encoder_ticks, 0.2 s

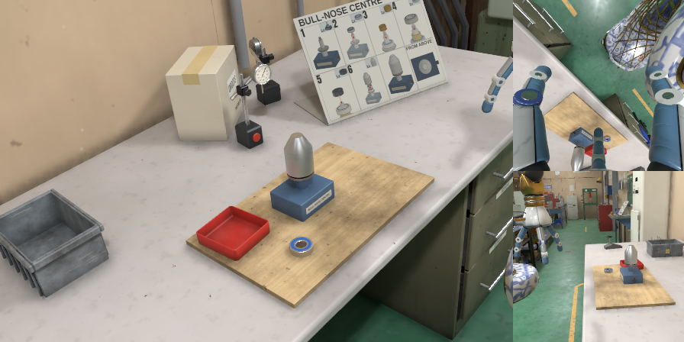R joints 4 -10 -48 126 -9 61 -137, 223 -247 235, 0 0 -100, 0 100 0, 142, tips 0 -82 147, 71 41 147, -71 41 147. Torso joints 475. Base. Camera 249 801 736, 40 -75 -53, -91 -40 -12
2089,1931,1504,3484,1950,2742,492,142,0,-82,147,71,41,147,-71,41,147,475,0,0,2048

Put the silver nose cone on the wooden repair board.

2090,1932,1503,3484,1950,2741,490,142,0,-82,147,71,41,147,-71,41,147,475,27,-1,2048
